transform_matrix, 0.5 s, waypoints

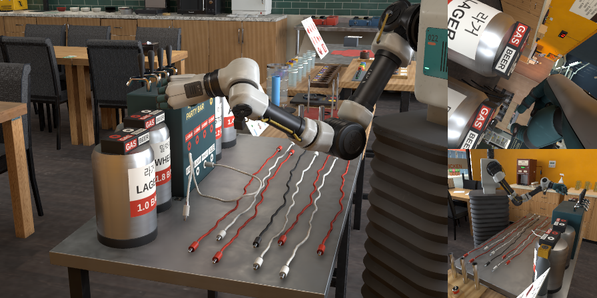R 598 -358 319, 15 -93 -33, 99 17 -3, 8, tips 15 30 124, 16 63 126, 6 43 74, -10 40 66, -22 39 59. Base. Camera 1061 944 630, -41 -86 -30, -90 43 0
matrix: -0.085 0.985 0.149 0.598 0.315 0.168 -0.934 -0.358 -0.945 -0.033 -0.325 0.319; gripper: 0.008; thumb: 0.015 0.030 0.124; index: 0.016 0.063 0.126; middle: 0.006 0.043 0.074; ring: -0.010 0.040 0.066; little: -0.022 0.039 0.059
base: 0.000 0.000 0.000

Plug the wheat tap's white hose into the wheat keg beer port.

matrix: -0.028 0.976 0.214 0.556 0.789 0.154 -0.595 -0.334 -0.614 0.152 -0.775 0.145; gripper: 0.012; thumb: 0.015 0.028 0.124; index: 0.015 0.066 0.126; ring: -0.010 0.041 0.065
